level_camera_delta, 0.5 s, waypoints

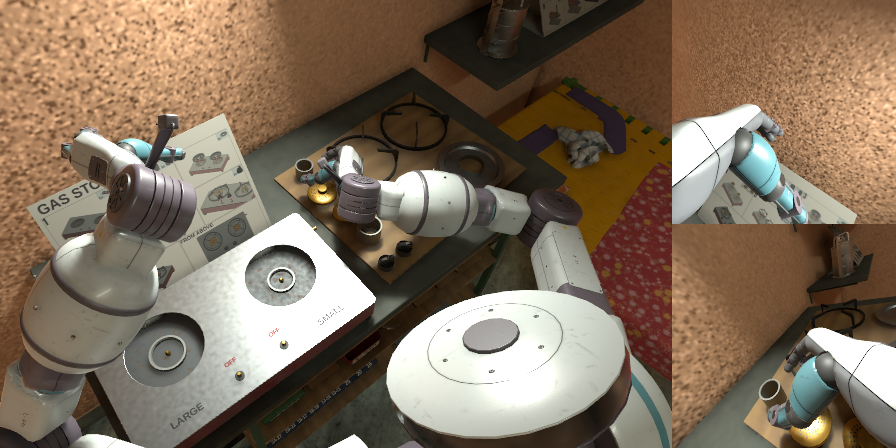R -30 939 860, -65 63 42, 55 0 84, 43, tips 22 14 154, 22 101 155, 8 55 93. L -322 601 592, 3 61 79, 99 11 -12, 119, tips 21 13 152, 30 -130 154, 6 -130 154. Camera 1013, 1 81 59, 100 -2 0

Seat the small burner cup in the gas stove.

R476522522499500500490t500507500i500492500m500500500 L500500501
